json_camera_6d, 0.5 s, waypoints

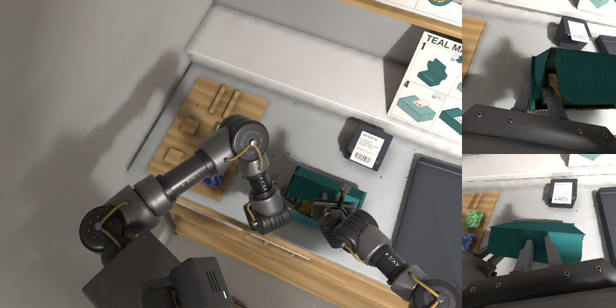R 287 126 1447, 12 -29 95, 99 9 -10, 24. L 173 117 1551, 47 -23 86, 81 50 -31, 30. Base. Camera 1574, -5 -43 -90
{"right": {"position": [0.287, 0.126, 1.447], "rotation": [0.056, -0.954, -0.294, 0.991, 0.089, -0.102], "gripper": 0.024}, "left": {"position": [0.173, 0.117, 1.551], "rotation": [0.361, -0.834, -0.417, 0.808, 0.503, -0.306], "gripper": 0.030}, "base": [0.000, 0.000, 0.000]}

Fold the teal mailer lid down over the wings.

{"right": {"position": [0.285, 0.133, 1.452], "rotation": [0.057, -0.955, -0.292, 0.991, 0.090, -0.100], "gripper": 0.024}, "left": {"position": [0.125, 0.072, 1.552], "rotation": [0.585, -0.689, -0.428, 0.594, 0.723, -0.351], "gripper": 0.030}, "base": [0.000, 0.000, 0.000]}
